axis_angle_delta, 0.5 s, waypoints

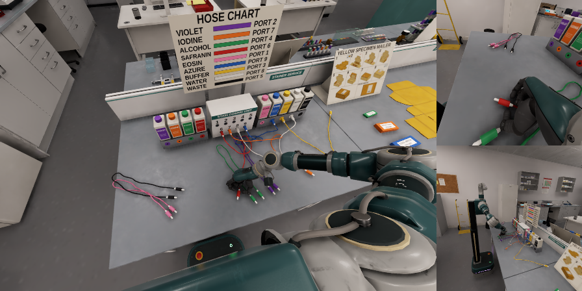R 305 -163 817, -39 22 -89, 52 86 -1, 16, tips 17 25 107, 17 69 108, 6 43 74, -10 40 66, -21 39 59. Base. Head -15 56. Camera 120 -23 1512, 54 -14 -83, -26 -97 0

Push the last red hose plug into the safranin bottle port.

position: -0.7 0.4 -0.4; rotation: 0.15 0.09 0.99 0.7; gripper: 0.0; thumb: 0.2 1.3 -0.5; index: 0.2 -1.3 -0.5; middle: 0.0 0.0 -0.3; ring: 0.0 0.0 -0.3; little: 0.1 0.0 -0.3
base: 0.0 0.0 0.0
